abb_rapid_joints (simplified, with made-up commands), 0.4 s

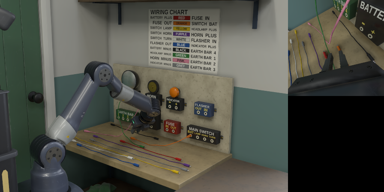R joints 13 45 73 50 67 -109, 613 39 843, 22 68 -70, 96 -29 1, 22. Torso joints 350. Base. Camera -749 -1180 1432, 74 63 -22, 65 -76 0
MoveAbsJ [12.7,44.7,73.4,50.5,67.5,-108.6], v10, fine, tool0;
g_MoveTo 21.6;
Set_torso [350.0];
Set_base [0.0,0.0,0.0];

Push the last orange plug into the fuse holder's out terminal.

MoveAbsJ [11.5,50.7,64.4,47.6,73.4,-108.9], v100, fine, tool0;
